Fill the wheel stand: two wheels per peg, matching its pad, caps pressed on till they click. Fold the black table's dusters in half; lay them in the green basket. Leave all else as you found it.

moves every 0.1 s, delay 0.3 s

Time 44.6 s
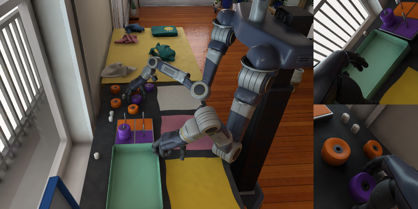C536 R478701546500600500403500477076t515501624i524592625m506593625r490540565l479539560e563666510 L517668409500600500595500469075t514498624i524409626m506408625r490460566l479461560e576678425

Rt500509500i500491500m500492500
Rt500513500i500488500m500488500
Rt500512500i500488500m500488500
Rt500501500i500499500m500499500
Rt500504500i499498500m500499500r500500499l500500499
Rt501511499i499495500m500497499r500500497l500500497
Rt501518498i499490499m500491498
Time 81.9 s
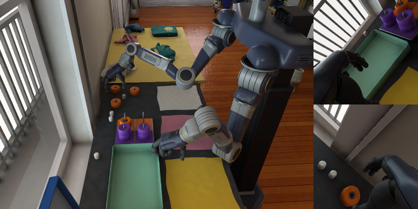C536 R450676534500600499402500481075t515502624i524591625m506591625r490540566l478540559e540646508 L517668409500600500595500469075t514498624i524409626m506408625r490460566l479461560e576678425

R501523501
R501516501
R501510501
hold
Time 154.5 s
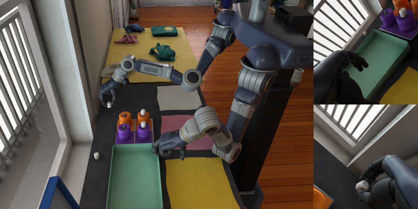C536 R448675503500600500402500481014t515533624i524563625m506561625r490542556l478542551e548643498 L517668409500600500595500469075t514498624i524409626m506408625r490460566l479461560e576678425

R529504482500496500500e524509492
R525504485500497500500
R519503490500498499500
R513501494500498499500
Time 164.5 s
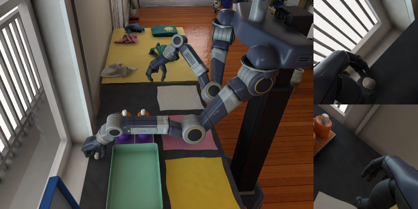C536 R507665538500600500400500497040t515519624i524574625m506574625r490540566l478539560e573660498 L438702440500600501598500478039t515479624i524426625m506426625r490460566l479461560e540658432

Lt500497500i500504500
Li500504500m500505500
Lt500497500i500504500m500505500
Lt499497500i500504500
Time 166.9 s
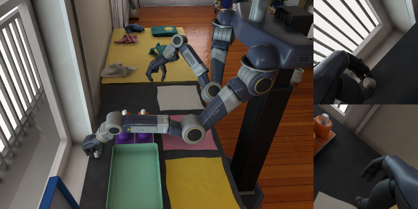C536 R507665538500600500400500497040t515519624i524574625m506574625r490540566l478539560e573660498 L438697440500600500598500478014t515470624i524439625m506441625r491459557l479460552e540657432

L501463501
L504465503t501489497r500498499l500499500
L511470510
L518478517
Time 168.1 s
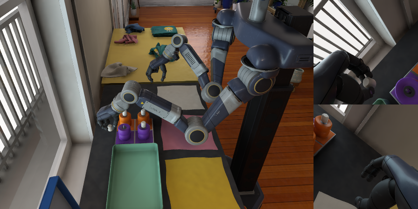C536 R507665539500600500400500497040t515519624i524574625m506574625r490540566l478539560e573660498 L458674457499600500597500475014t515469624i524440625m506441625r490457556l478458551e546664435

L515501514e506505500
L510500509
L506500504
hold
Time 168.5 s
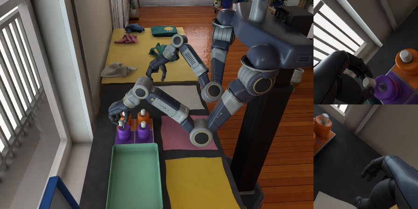C536 R507665539500600500400500497040t515519624i524574625m506574625r490540566l478539560e573660498 L467675465500600500597500474014t515469624i524440625m506441625r490457556l478458551e551668437

hold
hold
L500500501499501501500t503477491i497511496m500511494
L500501501498501501500t503474490i497512496m500512494
L501502501498500501500t503473490i497514496m499513494
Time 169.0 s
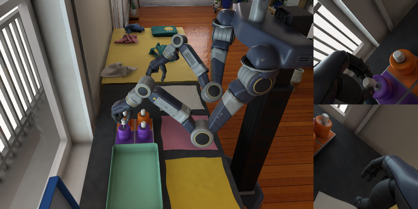C536 R507665539500600500400500497040t515519624i524574625m506574625r490540566l478539560e573660497 L468675466500600500597500474014t515469624i524440625m506441625r490457556l478458551e552669437

L501501501498500501500t503474490i498514495
L501501501
L501502501499500501500t502477491i498513495m501512494
L501504500t502482494i497510496m501508496
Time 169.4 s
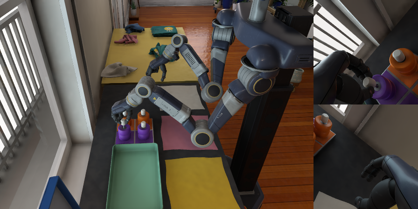C536 R507665539500600500400500497040t515519624i524574625m506574625r490540566l478539560e573660497 L468676466499600498596501473013t515468624i524440625m505441625r490457556l478458551e552669437

L501505500
L501506500i497511496
L501505501m500509496
L501504501t502480493
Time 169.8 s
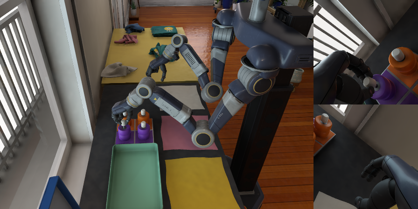C536 R507665539500600500400500497040t515519624i524574625m506574625r490540566l478539560e573660498 L468677466498600497596501473013t515469624i524439625m506442625r490457556l478458551e553670437

L501504501t502478493i498512496m500510496
L501504501t502477491i498513495m499510495
L501503501t503474490i497514495m499512494
L501505501t503473489
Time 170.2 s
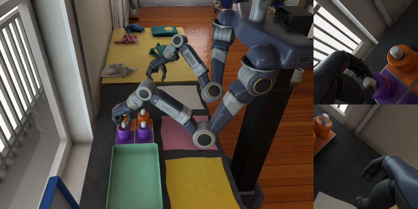C536 R507665538500600500400500497040t515519624i524574625m506574625r490540566l478539560e573660497 L468680466498600497596501473013t515469624i524440625m506442625r490457556l478458551e554671437

L500506501
L500507501
L500508501
hold
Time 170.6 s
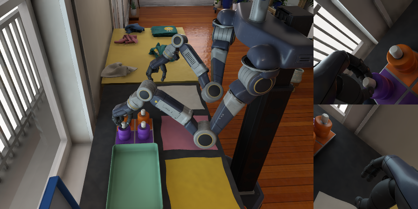C536 R508665539500600500400500497040t515519624i524574625m506574625r490540566l478539560e573660498 L468680466497600497596502473013t514469624i524440625m505443624r490457556l478458551e555671437

hold
L501505501t504478492i498511496m500508497
L501504501t503482494i499509497m501506498
L501502501t503484496i499507498m501505499
L501500501t502486497i499506498m500504499
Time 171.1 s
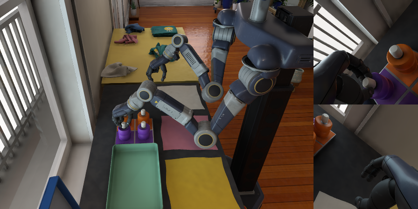C536 R508665538500600500400500497040t515519624i524574625m506574625r490540566l478539560e573660498 L468680466497600497596502473013t514469624i523441625m505443624r490457556l478458551e555671437

L501499501t502487497m500503499
L501497501t502488497i498505498
L501496501t502489497
L501495502t502490497
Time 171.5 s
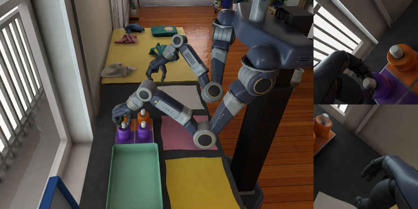C536 R507665538500600500400500497040t515519624i524574625m506574625r490540566l478539560e573660497 L468680466498600497596501473014t514470624i524440625m506442625r490457556l478458551e554671437

L501494502
Lm500503499
Li499505499
hold
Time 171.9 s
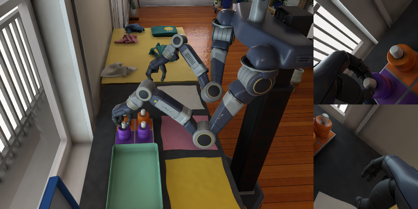C536 R507665538500600500400500497040t515519624i524574625m506574625r490540566l478539560e573660497 L468680466498600497596501473015t515470624i523440625m506442626r490457556l478458551e554671437

Lt501493499i500504499m500502499
Lt500498499i500502499m500501499
Lt500501500i500500499m500499500
L501497501t500502500i499498500m500498500
Lt500503500i500496500m500497500
Lt500504500i500495500m500496500
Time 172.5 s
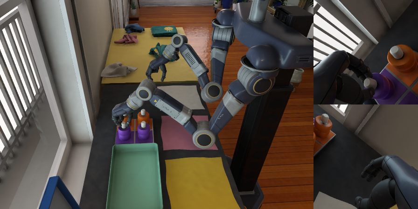C536 R507665538500600500400500497040t515519624i524574625m506574625r490540566l478539560e573660497 L468679466498600497596501473017t514471624i524439625m506441626r490457556l478458551e554670437

Lt501510500i500489500m500486499r500502504l500502504
Lt501507500i500490500m500488499l500501503
Lr500502507l501502506
Ll500500503
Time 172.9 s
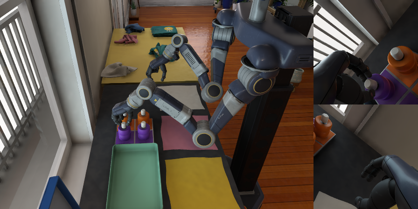C536 R507665539500600500400500497040t515519624i524574625m506574625r490540566l478539560e573660498 L468678466498600497596501473025t514475625i523435625m506436626r490457556l478458551e554670437

Ll500500503
Lr500500502l500500502
Lt500499500r500500502
Lr500500502
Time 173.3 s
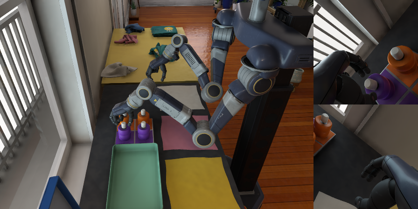C536 R507665539500600500400500497040t515519624i524574625m506574625r490540566l478539560e573660498 L468678466498600497596501473041t515481624i523426625m506426625r490459563l478460557e554670437

Lr500500502l501500501
L501498500
L501493500l500501501
L501487500501500500500
L501480501
L502475499501500499500
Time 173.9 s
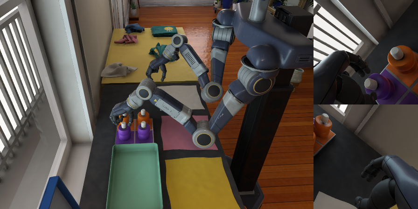C536 R507665539500600500400500497040t515519624i524574625m506574625r490540566l478539560e573660498 L468678466498600497596501473040t515481624i523426625m506425625r490460566l479460559e553670437

L505475495502499498500
L510480491l501500500
L516488486501499500500
L520495481
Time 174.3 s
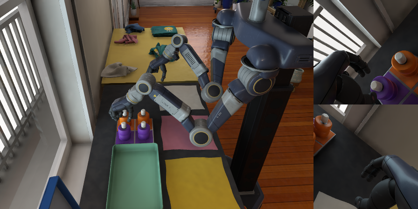C536 R507665539500600500400500497040t515519624i524574625m506574625r490540566l478539560e573660497 L468669465499600499596501473040t515481624i523426625m506425625r490460566l478461560e549667437

L525499476500498499500
L528500473
L530501471500498500500
L531501471500498500500
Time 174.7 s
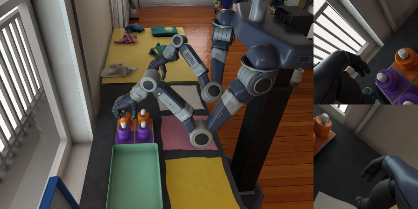C536 R507665539500600500400500497040t515519624i524574625m506574625r490540566l478539560e573660498 L475665458499600500597501475040t515481624i523426625m506425625r490460566l479461560e553669434

L531500471500498499500
L530500471500498499500
L530501471500498500500
L530501472499498500500
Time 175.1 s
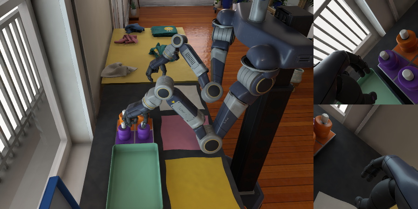C536 R507665538500600500400500497040t515519624i524574625m506574625r490540566l478539560e573660497 L488665445499600500598501478040t515481624i523426625m506425625r490460566l479461560e562674432

L526500476499498499500
L521500480500498499500
L516500486
L511500491
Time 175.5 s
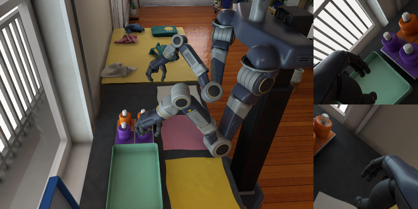C536 R507665538500600500400500497040t515519624i524574625m506574625r490540566l478539560e573660497 L500666432499600500598501482040t515481624i523426625m506425625r490460566l479461560e569677430

L506499496
L502499499
hold
hold
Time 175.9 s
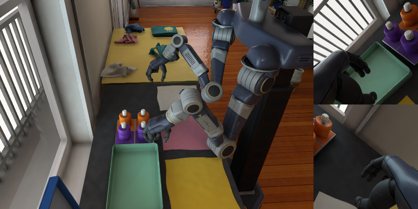C536 R507665538500600500400500497040t515519624i524574625m506574625r490540566l478539560e573660497 L506666426500600500599500483040t515481624i523426625m506425625r490460566l479461560e572678430

hold
hold
B495494500
B486483500
R503499503500500501500 B477472499
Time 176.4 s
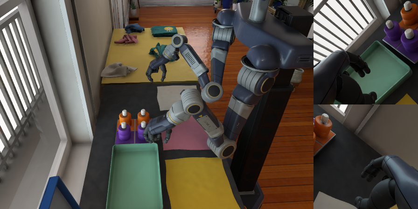C536 R507665538500600500400500497040t515519624i524574625m506574625r490540566l478539560e573660498 L506666426500600500599500483040t515481624i523426625m506425625r490460566l479461560e572678430

B469464499
B464458499
B463456499
B465458499
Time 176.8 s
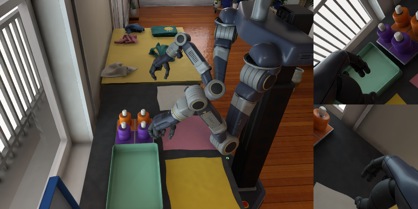C536 R516665550500600500400500497040t515519624i524574625m506574625r490540566l478539560e582660509 L515666437500600500598500483040t515481624i523426625m506425625r490460566l479461560e580678441

B469463499
B476471499
B484481499
hold
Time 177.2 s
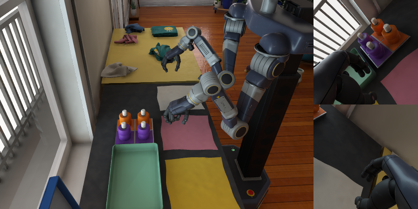C536 R531665570500600500400500497040t515519624i524574625m506574625r490540566l478539560e597660528 L530666457500600500598500483040t515481624i523426625m506425625r490460566l479461560e595678460

hold
hold
hold
hold
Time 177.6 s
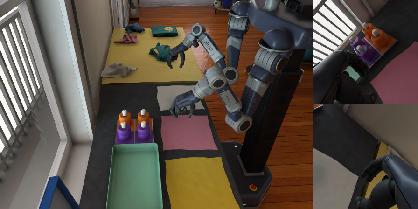C536 R535665575500600500400500497040t515519624i524574625m506574625r490540566l478539560e601660533 L534665462500600500598500482040t515481624i523426625m506425625r490460566l479461560e599678465

hold
hold
hold
hold
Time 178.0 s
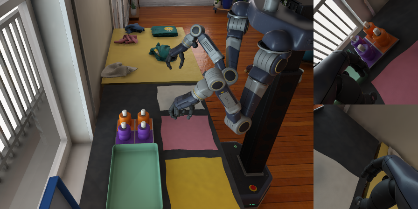C536 R535665574500600500400500497040t515519624i524574625m506574625r490540566l478539560e601660533 L533666461500600500598500482040t515481624i523426625m506425625r490460566l479461560e599678465

hold
R502501503500499500500t500496500i500504500m500505500 L502500507t500504500i500496500m500496500
R503503504500498500500t500494500i500506500m500506500 L502501515t500506500i500494500m500494500
R504505506500497500500 L502503523500499500500
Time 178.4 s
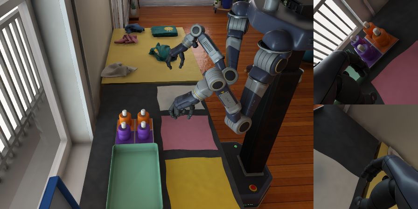C536 R535665574500600500400500497040t515519624i524574625m506574625r490540566l478539560e601660533 L533666461500600500598500482040t515481624i523426625m506425625r490460566l479461560e599678465

R505506507500497500500 L503504530
R506508508499496500500 L504505537500499500500
R506510509499495500500 L504505541
R506512510500495500500 L504505543500499500500
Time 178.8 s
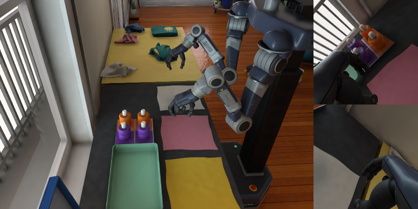C536 R536667576500600500400500493051t515514624i524580625m506580625r490540566l478539560e601662535 L534667471500600500599500483051t515486624i523420625m506420625r490460566l479461560e601679468

R506514510500495500500 L504506544500499500500
R505516508500496500500 L504506543500499501500
R504517506500497500500 L504506543500499501500
R504517504500498500500 L504506543500499500500
